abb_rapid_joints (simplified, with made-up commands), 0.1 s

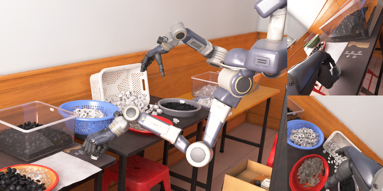R joints 4 89 -62 74 46 -98 57, 577 23 280, 0 0 -100, 100 0 0, 96, tips 15 -12 123, 21 106 124, 4 106 125, -13 107 122, -28 104 102. L joints 55 27 -41 85 -16 -68 45, 519 491 10, 12 18 -98, -56 -80 -21, 0, tips 17 -39 102, 19 -57 107, 6 -44 71, -10 -40 63, -21 -40 56. Torso joints 426. Camera -501 1616 717, 55 -79 -28, -81 -59 7
T_ROB_R: MoveAbsJ [3.6,89.2,-62.4,73.5,46.5,-98.4,57.0], v10, fine, tool0;
T_ROB_R: g_MoveTo 96.0;
T_ROB_R: Set_thumb [14.9,-12.0,123.1];
T_ROB_R: Set_index [21.1,105.6,124.2];
T_ROB_R: Set_middle [3.9,106.3,125.3];
T_ROB_R: Set_ring [-12.6,106.7,121.6];
T_ROB_R: Set_little [-28.2,104.4,102.2];
T_ROB_L: MoveAbsJ [55.2,26.6,-40.9,85.2,-15.7,-68.4,44.6], v10, fine, tool0;
T_ROB_L: g_MoveTo 0.0;
T_ROB_L: Set_thumb [17.5,-39.1,102.2];
T_ROB_L: Set_index [18.8,-57.4,107.3];
T_ROB_L: Set_middle [6.4,-43.7,70.9];
T_ROB_L: Set_ring [-9.7,-40.0,62.8];
T_ROB_L: Set_little [-20.9,-39.6,56.4];
Set_torso [425.6];

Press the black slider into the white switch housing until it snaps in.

T_ROB_R: MoveAbsJ [3.4,89.3,-62.4,73.2,46.5,-98.4,56.9], v20, fine, tool0;
T_ROB_L: MoveAbsJ [55.3,26.3,-41.0,84.2,-15.8,-67.8,44.8], v80, fine, tool0;
T_ROB_L: Set_thumb [18.1,-38.2,105.2];
T_ROB_L: Set_index [19.3,-53.6,106.1];
T_ROB_L: Set_middle [6.3,-43.7,68.8];
T_ROB_L: Set_ring [-9.7,-40.0,60.6];
T_ROB_L: Set_little [-21.0,-39.5,54.5];
